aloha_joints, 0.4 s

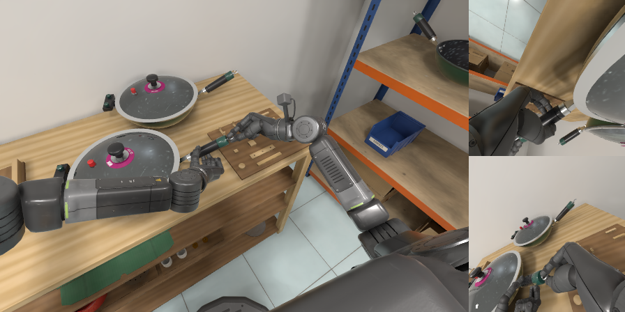R joints 12 30 -2 101 66 -55 43, 510 -202 154, 15 88 -45, 97 -22 -13, 0, tips 4 42 123, 18 47 124, 7 44 64, -10 41 57, -21 41 52. L joints 75 8 -112 92 8 -51 -53, 518 -111 105, 97 -25 -3, 14 44 89, 24, tips 15 -27 124, 24 -66 125, 7 -66 125, -10 -43 55, -22 -42 51. Torso joints 385. Base. Head -22 50. Camera 64 -31 632, 60 -24 -77, -38 -93 0
[1.313, 0.135, -1.962, 1.607, 0.148, -0.882, -0.922, 0.25, 0.015, -0.027, 0.124, 0.024, -0.066, 0.125, 0.007, -0.066, 0.125, -0.010, -0.043, 0.055, -0.022, -0.042, 0.051, 0.210, 0.521, -0.039, 1.769, 1.160, -0.963, 0.752, 0.00, 0.004, 0.042, 0.123, 0.018, 0.047, 0.124, 0.007, 0.044, 0.064, -0.010, 0.041, 0.057, -0.021, 0.041, 0.052, 0.385, 0.000, 0.000, 0.000, -0.385, 0.871]

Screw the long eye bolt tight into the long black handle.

[1.313, 0.134, -1.960, 1.605, 0.147, -0.882, -0.922, 0.10, 0.017, -0.042, 0.120, 0.023, -0.060, 0.124, 0.006, -0.055, 0.121, -0.010, -0.043, 0.056, -0.021, -0.042, 0.051, 0.253, 0.508, -0.043, 1.806, 1.008, -1.130, 1.068, 0.00, 0.015, 0.041, 0.124, 0.017, 0.049, 0.125, 0.007, 0.044, 0.072, -0.010, 0.040, 0.064, -0.021, 0.040, 0.057, 0.384, 0.000, 0.000, 0.000, -0.385, 0.871]
